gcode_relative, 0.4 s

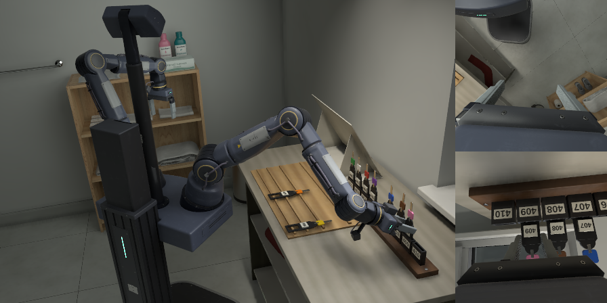R 189 -842 112, 61 -62 -49, 71 70 0, 39. L 357 265 272, 0 0 -100, 0 100 0, 110. Base. Camera -1050 -1055 955, 74 52 -43, 54 -84 -8

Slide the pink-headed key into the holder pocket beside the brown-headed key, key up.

T1 G91 G1 X-0.2 Y-0.5 Z-2.9 A0.1 B0.3 C0.0 S54.1
